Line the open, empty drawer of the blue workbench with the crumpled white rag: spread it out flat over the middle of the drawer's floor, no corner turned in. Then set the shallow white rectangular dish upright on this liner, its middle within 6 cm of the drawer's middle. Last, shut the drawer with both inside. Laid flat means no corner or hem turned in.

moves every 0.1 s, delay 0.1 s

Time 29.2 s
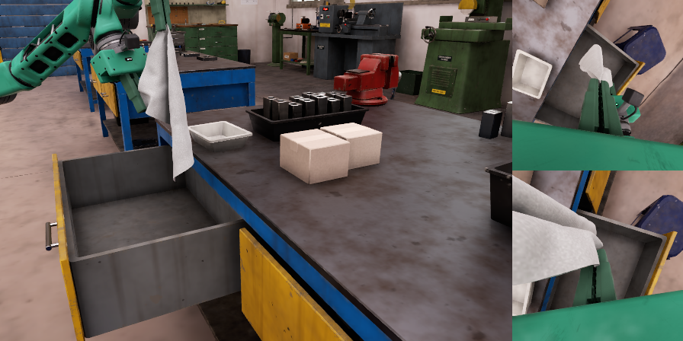C520 R442548465541587474449499414001e335536504 L454509470511598484431496428002e406493551

R494507496501486503500e494498495 L501518501502501501500
R493508495500484503500e494497495 L501519500502501501500
R492509495500482503500 L502521501503500502500
R492509495500480504500 L502524501503500502500
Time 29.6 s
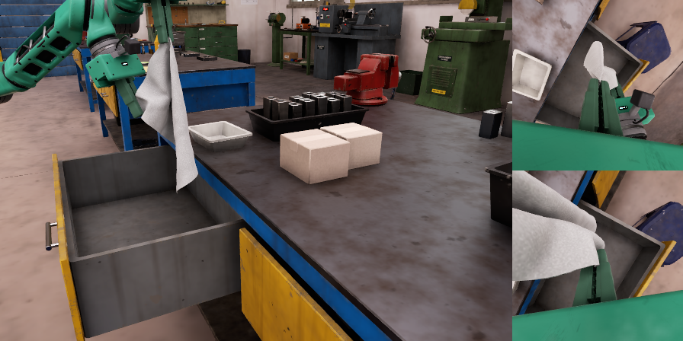C520 R440551463542589484469498405001e333535502 L455516471509599487430497429002e406497551

R492509494501480504500 L502523501503501502500
R492509494501480504500 L502523501502501502500
R491510494500480504500 L502523501502501502500
R491509495500480505500 L502524501503501501500
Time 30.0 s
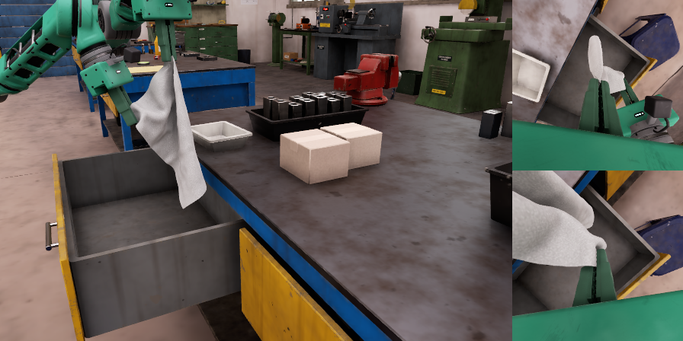C520 R437555461540592496496498400001e332534499 L456526471506599490429498429002e407501551

R491509495500480505500 L502524501503501501500
R492509494500480504500 L502524500503500502500
R492510494500480504500 L503524500502500502500
R493511495499480504500 L502524500502501501500
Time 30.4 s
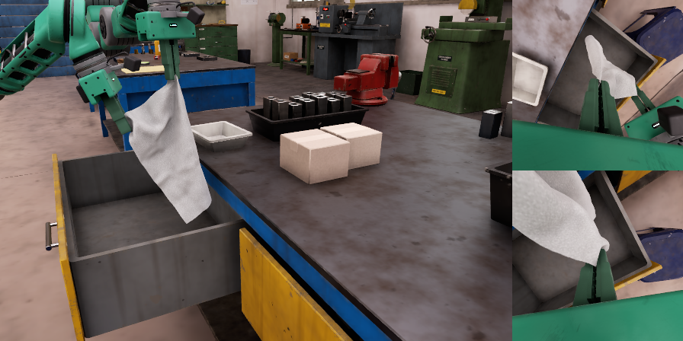C520 R433559459534594506524498403001e334532496 L456535471504600495429499430002e407505551

R494510495498480504500 L502525501502501501500
R494512496498480504500 L502525501
R495511495497481504500 L502525501501501501500
R496513495496481504500 L502524500
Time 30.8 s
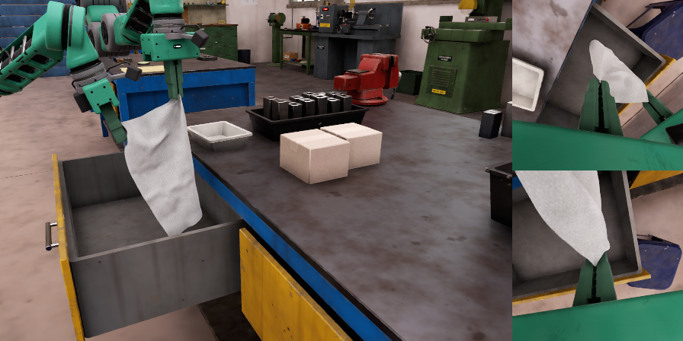C520 R431563457526596513549498413001e336530494 L457545472503600497428500431002e408509551

R497512496496480504500 L502525500501501501500
R497514497496480504500 L503526501
R498513496495481503500 L503525501501501500500
R499514496494481503500 L503525501
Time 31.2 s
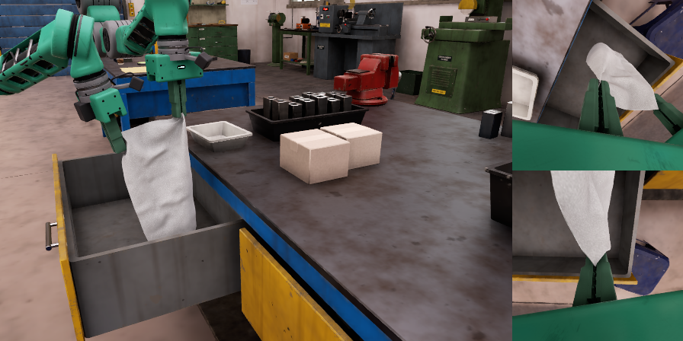C520 R429568455517598513571497429001e338527492 L458555472501600498427500432002e408514551

R499513496494481503500 L502526500500501500500
R499513496495480504500 L502526500500501501500
R499513496495480504500 L503526500
R500513496495481503500 L503525500500501500500
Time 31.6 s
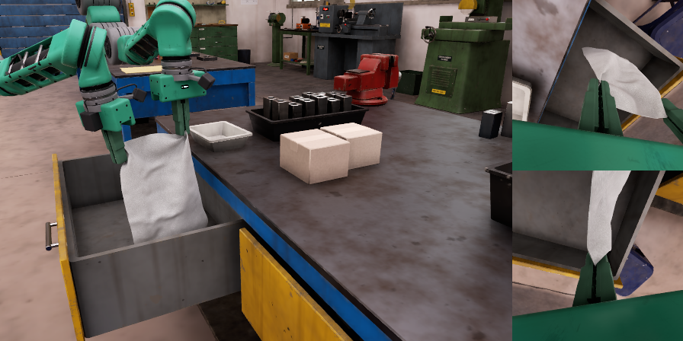C520 R429573454511599510585496448001e340526492 L459564472501600499426500433002e408517551

R500513496495482503500 L503524501
R499512496495483503500 L501522501501501500500
R500510496496485502500 L502520501
R500508496496487502500 L502516500
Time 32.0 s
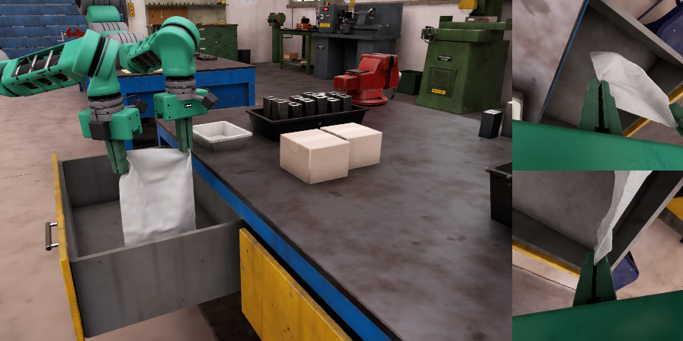C520 R429578452504600505596498474001e343525492 L460575472500600500425500434002e409520551

R500507497497489502500 L502514500
R499506499498491502500 L501512500
R500505498498492501500 L501510500500501500500
R500504498498494501500 L501507500
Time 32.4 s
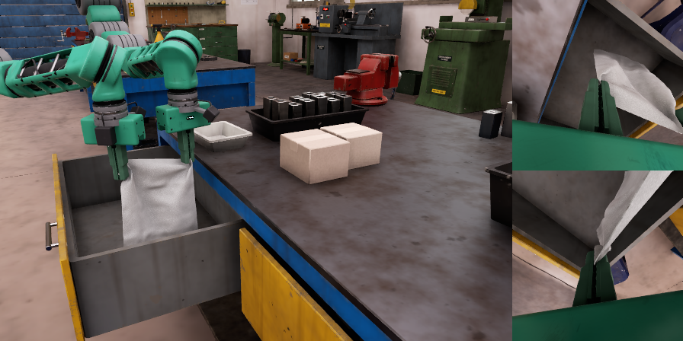C520 R429581451501600501599500488001e344525492 L460580472500600500425500434002e409522552

R500502499499496500500 L501505500
R500501500
R500500500500499500500
hold
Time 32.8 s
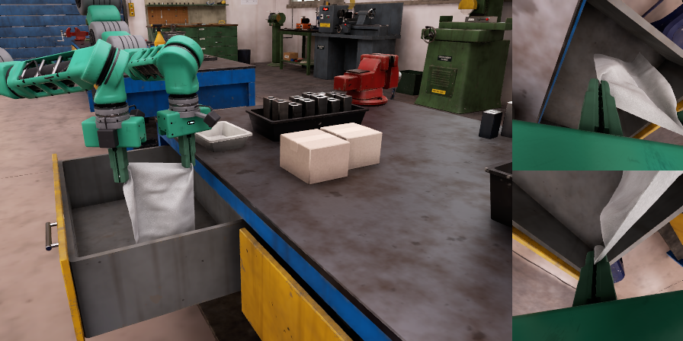C520 R429582451500600500600500493001e344525493 L461582472500600500424500435002e409522551

hold
hold
hold
R499501501 L499501502
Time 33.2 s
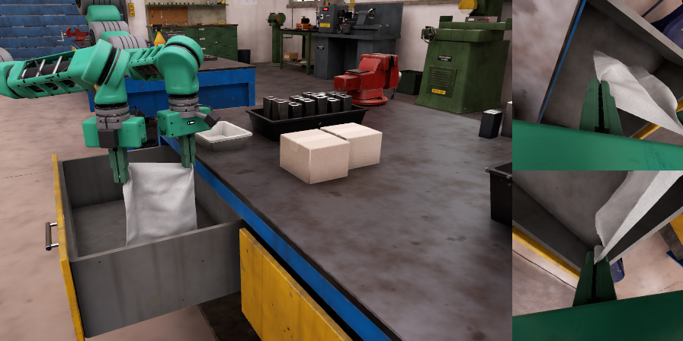C520 R429582451500600500600500493001e344525493 L461582472500600500424500434002e409522552

R498502503 L498502504
R496503507 L496504508
R494504510 L495505510
R491506513 L493507514
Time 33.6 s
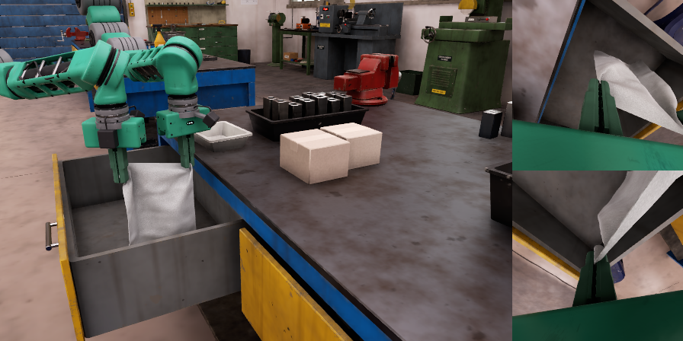C520 R428583453500600500600500493001e342526494 L460583474500600500424500434002e407525554

R490507516 L492507516
R489509519 L489509519
R488510521 L488510521
R488510521 L488511522
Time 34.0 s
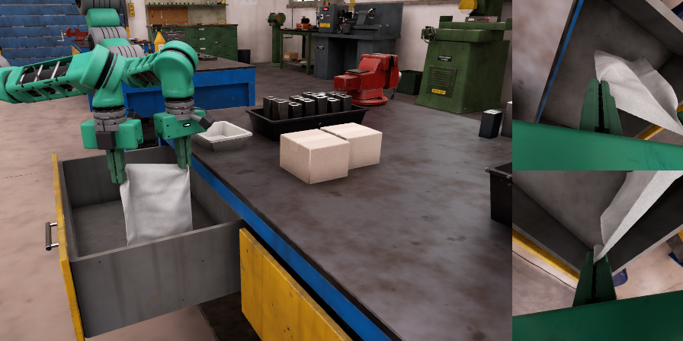C520 R424586459500600500600500493001e337530498 L456586481500600500424500434002e403532561

R487511521 L488512522
R487513522500500500500 L487513522
R486515523 L486515523500500500500
R485518522499500499500 L485518523
